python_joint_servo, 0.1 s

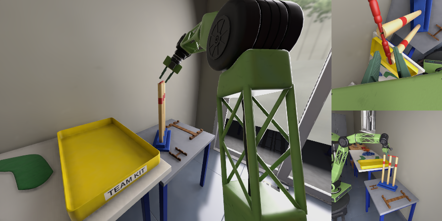R joints -6 17 69 34 87 -168, 770 210 479, 6 57 -82, -8 -82 -57, 32. Torso joints 190. Base. Head 0 19. Camera 33 194 533, 94 -1 -33, -1 -100 0
arm.servo_j([-0.104, 0.294, 1.202, 0.595, 1.515, -2.933])
arm.gripper.move(0.032)
torso.move(0.190)
base.move(0.000, 0.000, 0.000)
head.move(-0.007, 0.336)

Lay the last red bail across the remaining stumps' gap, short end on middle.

arm.servo_j([-0.071, 0.299, 1.119, 0.599, 1.597, -2.916])
